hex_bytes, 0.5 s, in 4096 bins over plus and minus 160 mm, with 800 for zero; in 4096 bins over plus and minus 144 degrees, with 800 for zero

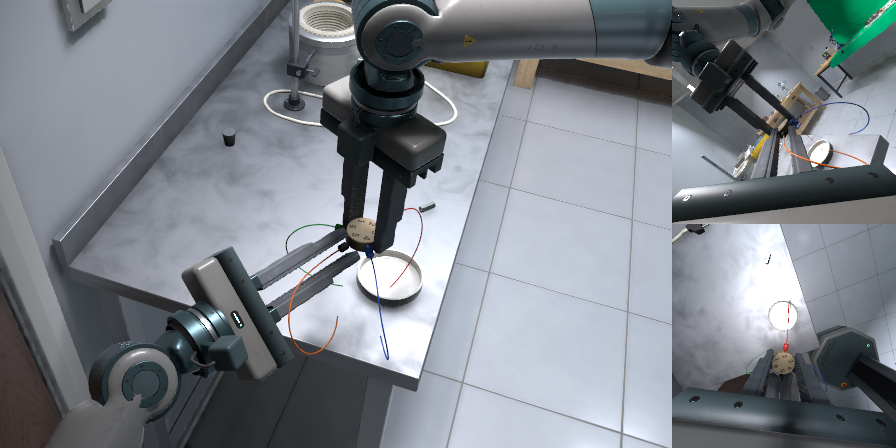R 68 556 544, 0 100 0, 67 0 -74, 39. L 37 563 516, 74 0 67, 51 65 -56, 17. Camera 717, 4 71 70, 100 -6 0

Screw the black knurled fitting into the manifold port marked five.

800800800800800800FFF7FD7F88037FB7FD546DD7
